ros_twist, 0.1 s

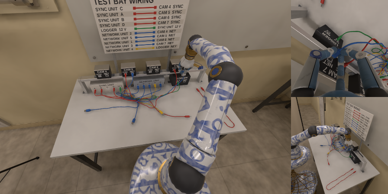R 655 -222 983, 21 -5 -98, -20 97 -10, 9, tips 0 -16 147, 8 8 144, -6 9 144. Base. Head -8 50. Camera 17 140 1525, 64 -9 -77, -14 -99 0

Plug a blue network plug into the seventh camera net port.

twist: {linear: {x: 0.026, y: 0.005, z: -0.007}, angular: {x: 0.00, y: 0.00, z: 0.00}}
gripper: {position: 0.000}
thumb: {thumb_x: 0.000, thumb_y: 0.000, thumb_z: 0.000}
index: {index_x: 0.000, index_y: 0.000, index_z: 0.000}
middle: {middle_x: 0.000, middle_y: 0.000, middle_z: 0.000}
cmd_vel: {linear: {x: 0.000, y: 0.000}, angular: {z: 0.00}}
head: {pan: 0.00, tilt: 0.00}
